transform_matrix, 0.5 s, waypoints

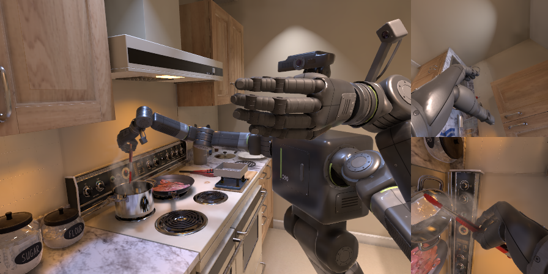R 580 -541 328, -16 -69 -70, 99 -10 -12, 5, tips 15 33 123, 21 54 125, 3 52 123, -12 51 120, -27 50 108. L 395 371 578, 83 -53 17, -55 -83 11, 96, tips 15 12 123, 21 -106 124, 4 -106 125, -13 -107 122, -28 -104 102. Base. Camera 550 687 567, -26 -95 -16, -96 27 -4
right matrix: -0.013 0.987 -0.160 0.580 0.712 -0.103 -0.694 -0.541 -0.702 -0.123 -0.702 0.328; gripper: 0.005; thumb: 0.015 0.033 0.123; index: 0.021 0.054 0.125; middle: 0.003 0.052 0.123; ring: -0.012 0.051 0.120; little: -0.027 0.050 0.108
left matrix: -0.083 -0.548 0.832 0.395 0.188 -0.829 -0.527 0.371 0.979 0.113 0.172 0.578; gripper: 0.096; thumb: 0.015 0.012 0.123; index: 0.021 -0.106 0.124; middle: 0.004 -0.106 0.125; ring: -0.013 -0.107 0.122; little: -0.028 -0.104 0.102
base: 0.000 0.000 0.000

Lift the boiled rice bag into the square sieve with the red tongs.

right matrix: -0.012 0.987 -0.159 0.580 0.713 -0.103 -0.694 -0.541 -0.701 -0.122 -0.702 0.328; gripper: 0.000; thumb: 0.014 0.076 0.098; index: 0.019 0.027 0.110; middle: 0.006 0.037 0.113; ring: -0.011 0.044 0.116
left matrix: -0.083 -0.548 0.832 0.395 0.190 -0.829 -0.527 0.371 0.978 0.114 0.172 0.578
